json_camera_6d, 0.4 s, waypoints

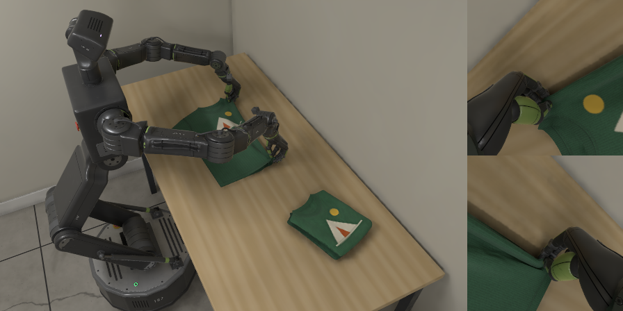R 148 3 1735, -27 77 58, 87 -6 50, 0, tips 11 54 118, 21 56 125, 3 62 127, -13 53 122, -28 54 110. L -24 -261 2007, -27 77 57, -87 6 -49, 0, tips 20 -51 120, 23 -64 127, 4 -53 123, -12 -53 122, -27 -54 109. Base. Camera 1261, -3 -71 -71
{"right": {"position": [0.148, 0.003, 1.735], "rotation": [-0.417, -0.639, 0.646, 0.866, -0.065, 0.495], "gripper": 0.000, "thumb": [0.011, 0.054, 0.118], "index": [0.021, 0.056, 0.125], "middle": [0.003, 0.062, 0.127], "ring": [-0.013, 0.053, 0.122], "little": [-0.028, 0.054, 0.110]}, "left": {"position": [-0.024, -0.261, 2.007], "rotation": [0.413, 0.629, -0.658, -0.870, 0.058, -0.490], "gripper": 0.000, "thumb": [0.020, -0.051, 0.120], "index": [0.023, -0.064, 0.127], "middle": [0.004, -0.053, 0.123], "ring": [-0.012, -0.053, 0.122], "little": [-0.027, -0.054, 0.109]}, "base": [0.000, 0.000, 0.000]}

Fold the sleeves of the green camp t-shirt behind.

{"right": {"position": [0.155, 0.000, 1.735], "rotation": [-0.417, -0.639, 0.646, 0.867, -0.065, 0.495], "gripper": 0.029, "thumb": [0.016, 0.023, 0.125], "index": [0.021, 0.068, 0.125], "middle": [0.004, 0.066, 0.125], "ring": [-0.012, 0.066, 0.122], "little": [-0.028, 0.067, 0.110]}, "left": {"position": [-0.018, -0.265, 2.007], "rotation": [0.414, 0.630, -0.658, -0.869, 0.058, -0.491], "gripper": 0.029, "thumb": [0.014, -0.023, 0.125], "index": [0.021, -0.066, 0.125], "middle": [0.004, -0.068, 0.125], "ring": [-0.012, -0.066, 0.122], "little": [-0.028, -0.068, 0.109]}, "base": [0.000, 0.000, 0.000]}
